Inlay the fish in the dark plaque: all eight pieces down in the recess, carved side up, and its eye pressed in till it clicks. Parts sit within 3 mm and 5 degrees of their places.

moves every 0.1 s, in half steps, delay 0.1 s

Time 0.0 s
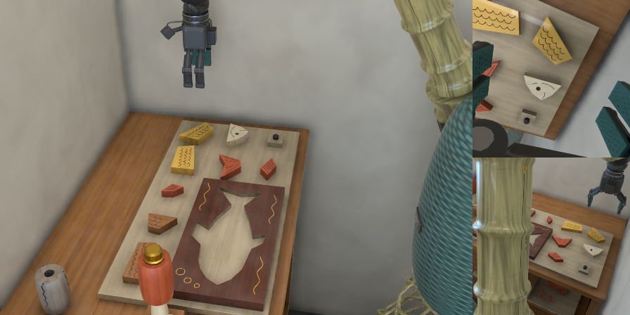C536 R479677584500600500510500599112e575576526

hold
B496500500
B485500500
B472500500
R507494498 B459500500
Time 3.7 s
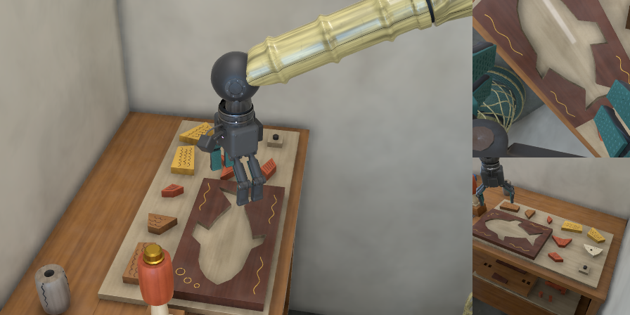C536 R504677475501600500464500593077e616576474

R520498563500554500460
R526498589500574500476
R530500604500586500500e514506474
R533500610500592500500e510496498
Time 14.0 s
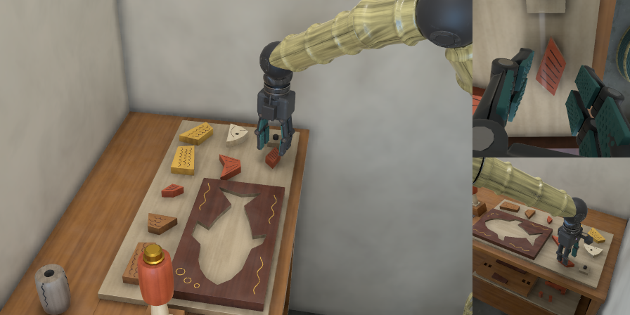C536 R528713556500600500588500453048e589591474

R500528500
R501522499
R501514499501500501472
R500506500
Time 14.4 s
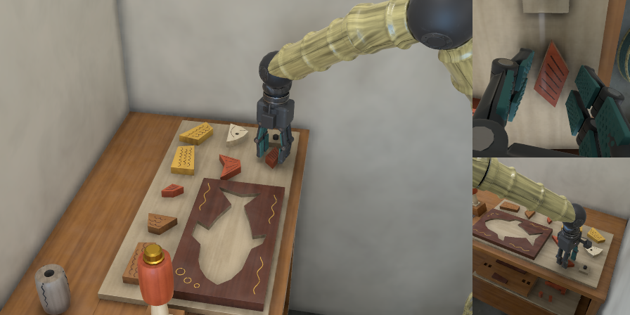C536 R528717556500600500588500453038e587592476

hold
hold
R501496499
R501476499
R500456497
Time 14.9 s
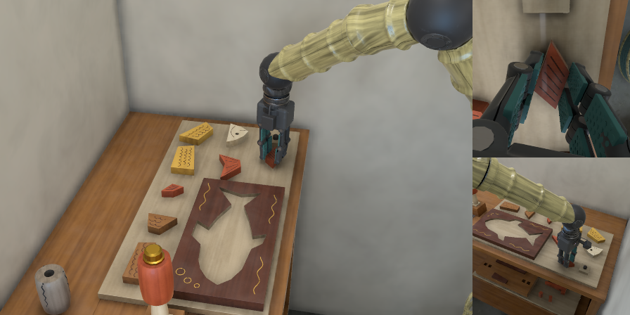C536 R528716556500600501588500453029e588591475

R494452489500486500500
R488462478500470500500e525484497
R478480462499450499500e524482504
R471492447499430499500e523478514
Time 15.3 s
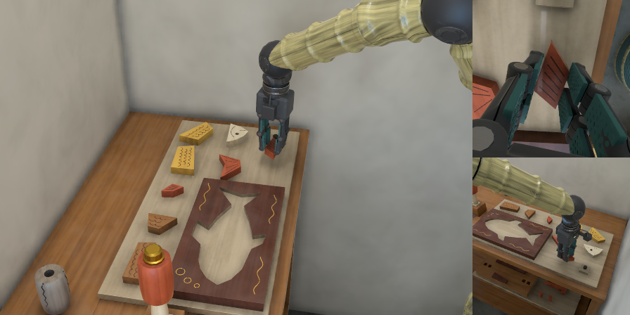C536 R525707551500600500596500473029e594587474

R465496438500418500500
R463498434500414500500
R463500434500412500500
R462498433499412501500
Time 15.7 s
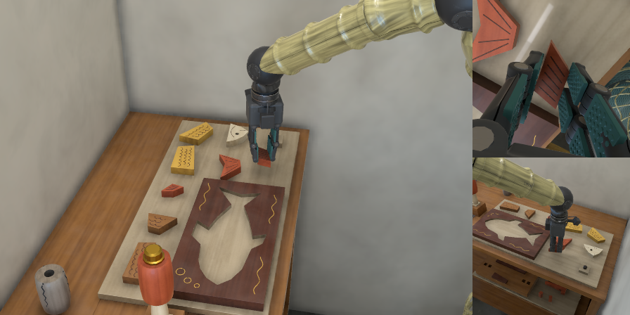C536 R517707538500600501593499537029e598582479

R462498433499412501500e509480537
R463498434499412501500e504486537
R463500434500412500500
R460500434500412500500
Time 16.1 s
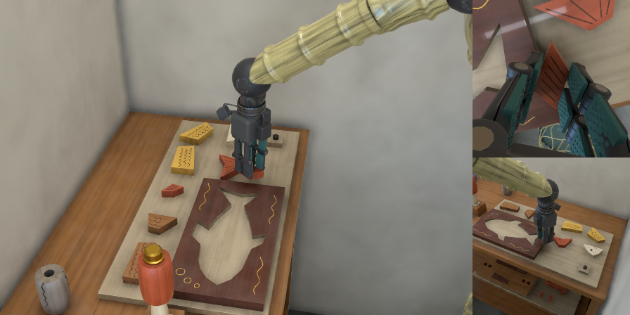C536 R510707525500600501557500582029e600579487

R462498433499412499500
R463500434499412499500
R463500434499412501500
R463498434499412501500e480502541
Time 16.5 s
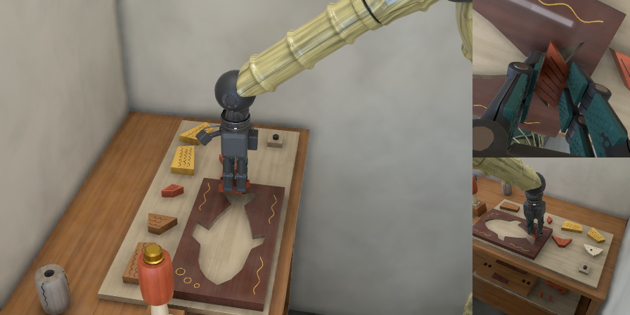C536 R501707511501600501493499600029e596578497

R463498434499412501500e474508539
R462500433500412500500
R463500434500412500500
R465500436499414501500
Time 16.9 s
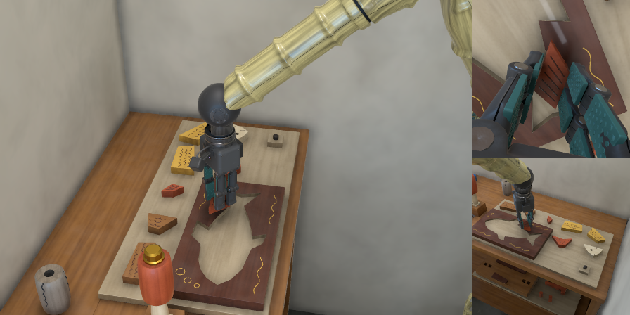C536 R493707496500600501432499573029e590581504

R468500441497422500500
R472502451499436501500
R481506465499456501500
R490506479500472500500
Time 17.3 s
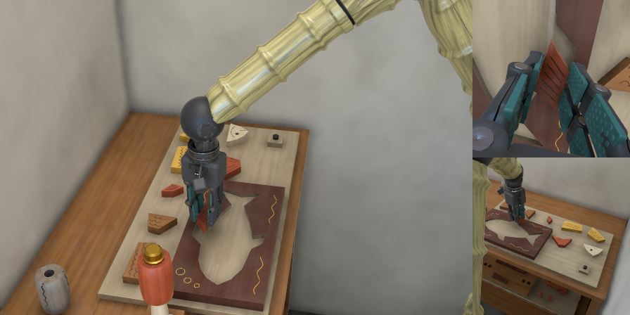C536 R486708484500600500403500525029e583585510

R496502490500486500500
hold
hold
hold
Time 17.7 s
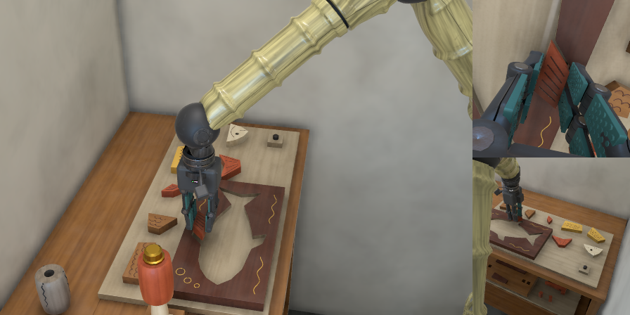C536 R485708483500600500402500519029e582586511

R499506501500504500500
R497512503500506500500
R499512501
R500508500
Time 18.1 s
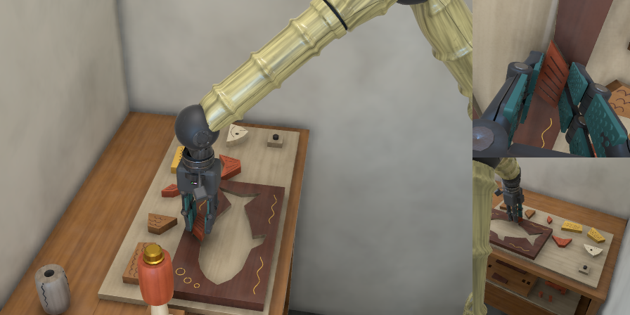C536 R485710483500600500402500521029e581586511

R501506499
R500508500
R499510501
R497508503500502500500
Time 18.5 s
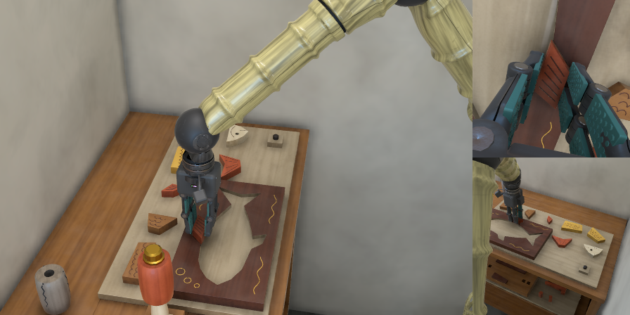C536 R484712483500600500402500521029e581587510

R497506503
R499506501500502500500
hold
hold
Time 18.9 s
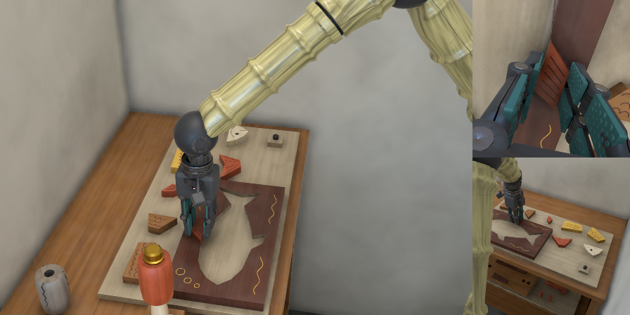C536 R484713484500600500403500523029e580588510

R500500500
hold
R500500500500500500510
R500500500500500500508
hold
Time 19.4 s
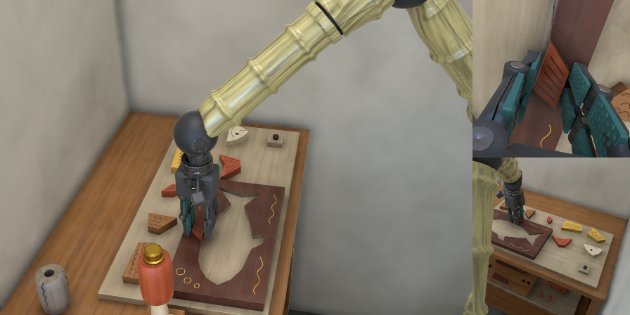C536 R484714484500600500403500523039e580588511

hold
R501496499
R500480500
R499464501500502500507
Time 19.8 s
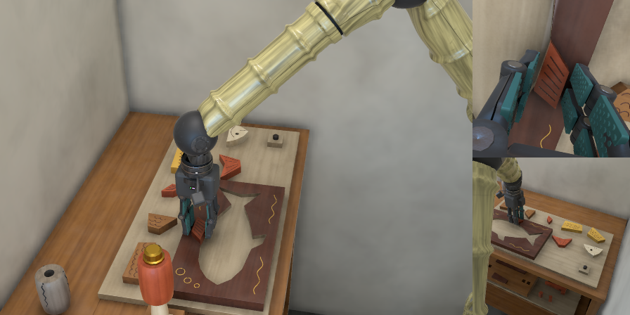C536 R484711484500600500403500523037e580587511

R493462516500510500500
R482474536500520500500e506496500
R467490563500534500500
R455502584500546500500
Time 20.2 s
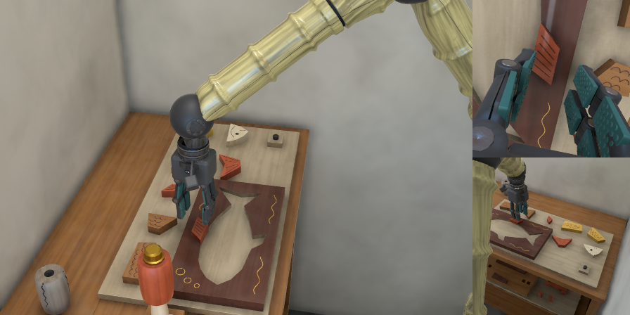C536 R479706494500600500409500541044e581587512

R450508599500554500500
R448506603500556500500
R452502593501550501500
R461500579501542501500
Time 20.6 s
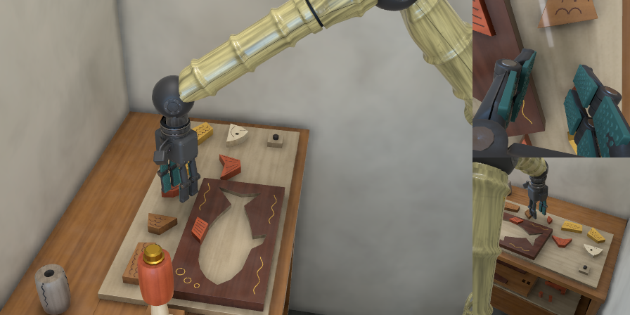C536 R468708515500600500432500573044e575592516

R473504554501530501500
R482510533501520501500
R492508514
hold
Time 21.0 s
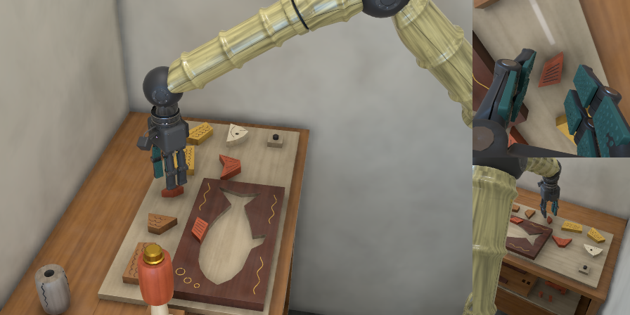C536 R465709521500600500441500581044e571595517

hold
hold
R499512499500502500500
R497524500500506500500
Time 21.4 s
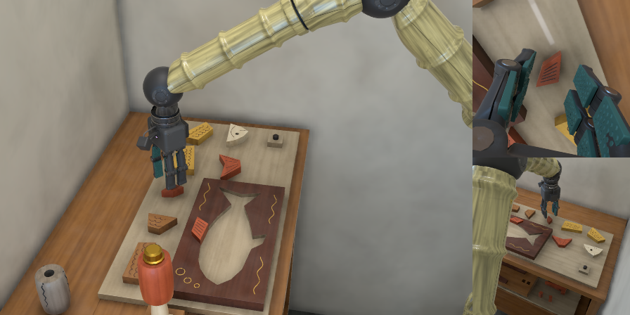C536 R464711522500600500442500582044e571596517

R497532500
R500530500
R503522500
R503514500500500500472
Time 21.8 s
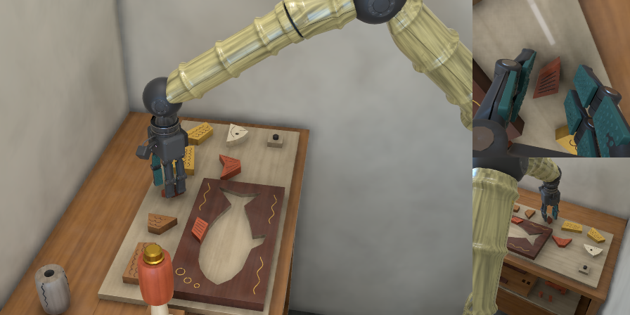C536 R464716522500600500443500582044e568598517

R501508499
hold
hold
R500496500
R500476500
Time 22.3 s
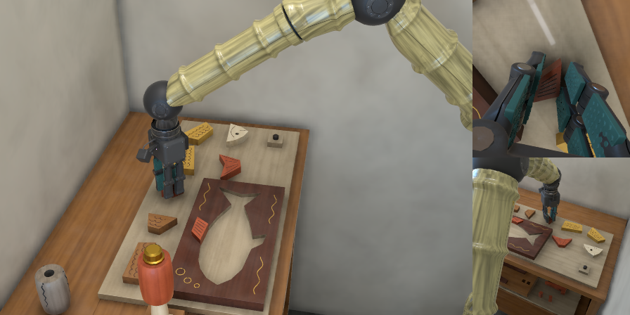C536 R464717522500600500444500583025e568599517

R503454497500498500500
R517438486500494500500e529470489
R531440471500490500500
R551462449500482500500
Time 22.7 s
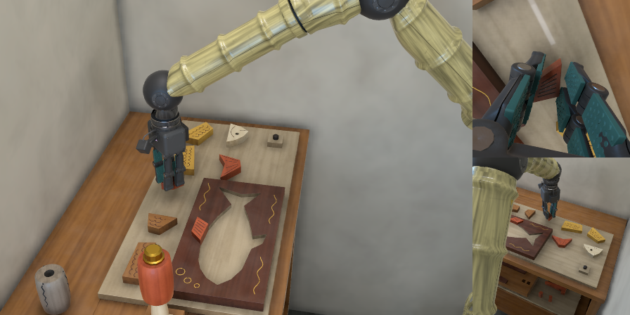C536 R466708520500600500441500581025e574593515

R568486435500476500500
R580498425501472499500
R587498418501470499500
R587498418500470500500
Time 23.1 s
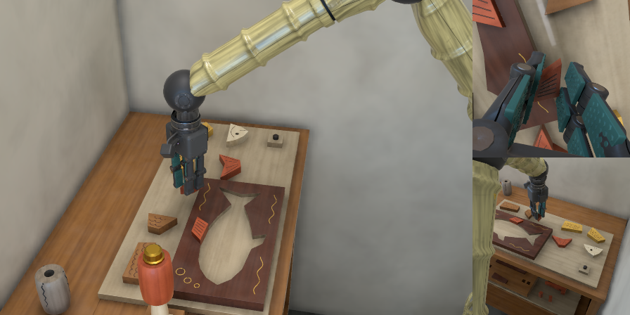C536 R484705503499600501425499566025e586583511

R587498418499470499500
R587498418499470499500
R585500418499470499500e549472478
R576500426500472497500
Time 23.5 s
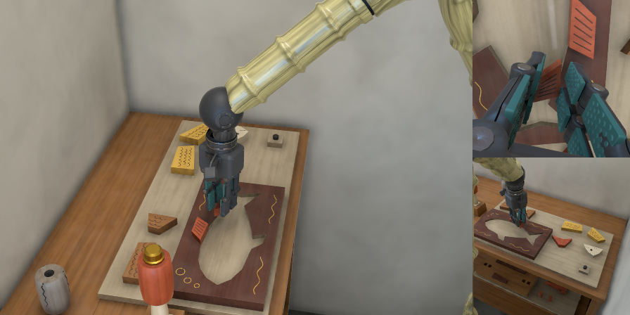C536 R500705487499600500413499550025e598576506

R564502439500478497500
R546518458499484499500
R528530474499490499500
R511524488
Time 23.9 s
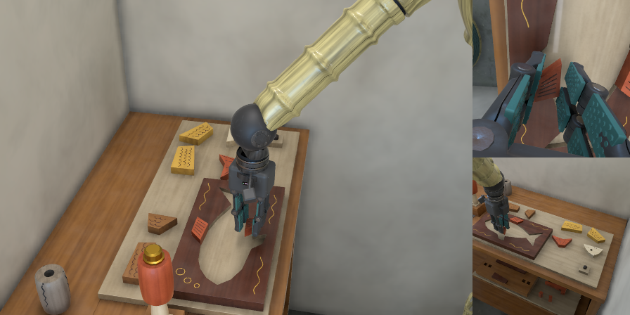C536 R513708475500600500407500536025e602574503

hold
hold
hold
R500504500
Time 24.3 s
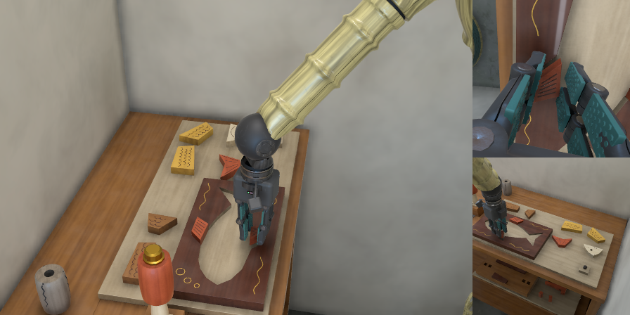C536 R514709475500600500407500536025e601574503

R500508500
R500508500
R500506500
R500506500
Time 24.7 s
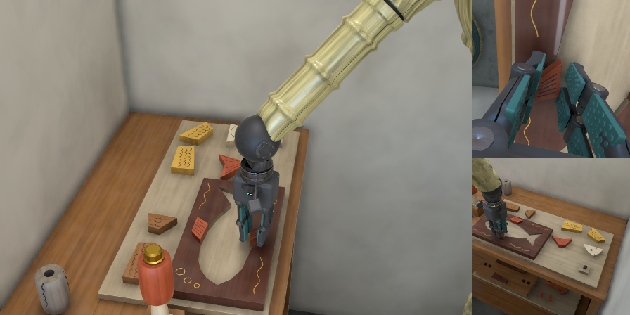C536 R513711475500600500407500536025e600575503

R501508501
R504508501
R507508501
R507508501500498500500
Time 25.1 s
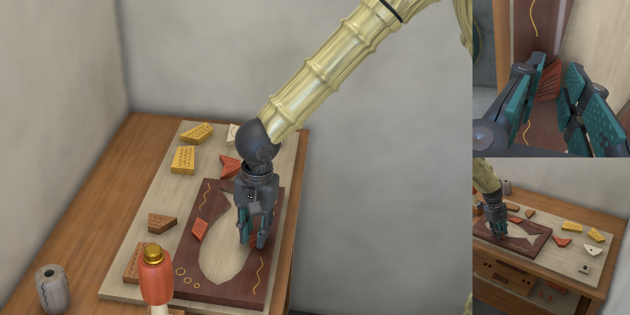C536 R514713475500600500407500536025e600575503

R504506501
R503504500
hold
hold
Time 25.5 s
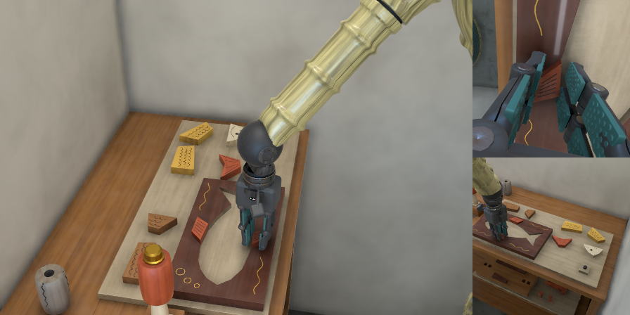C536 R515714476500600500406500535025e599575503

R500500500500500500510
R500500500500500500508
hold
hold
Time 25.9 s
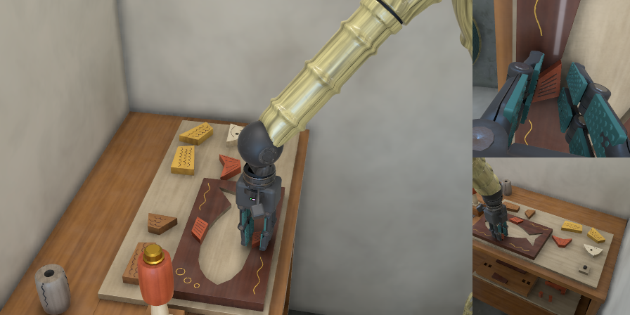C536 R515714476500600500406500535033e599575503

R501496499
R501480499
R500464503500500500533
R498460517500498500500
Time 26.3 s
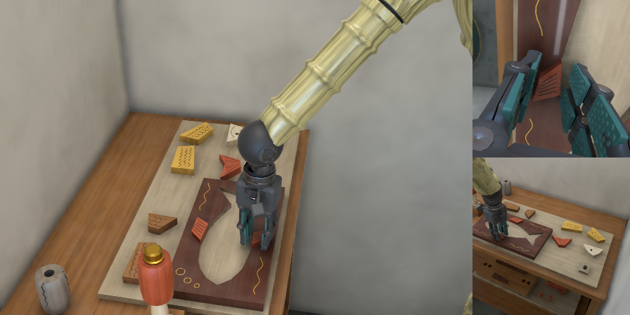C536 R515711475500600500406500535033e602574504

R494470535500494500500
R487488563500488500500
R483500584500484500500
R481506598500482500500
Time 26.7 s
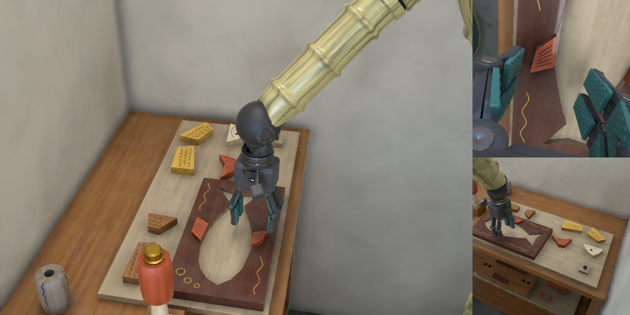C536 R512706488500600500404500527066e602572515

R481506604500482500500e487506571
R480504605501482501500e490508571
R480502605501480501500e490510577
R480502605501480501500
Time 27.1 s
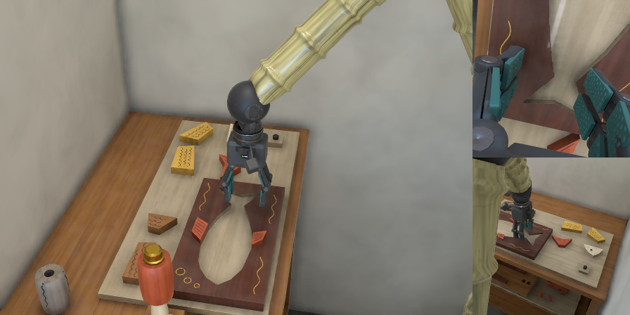C536 R508707508500600500401500515066e599574532

R480502605503480500500
R480498605503480500500
R479498602500482500500
R482500594500484500500
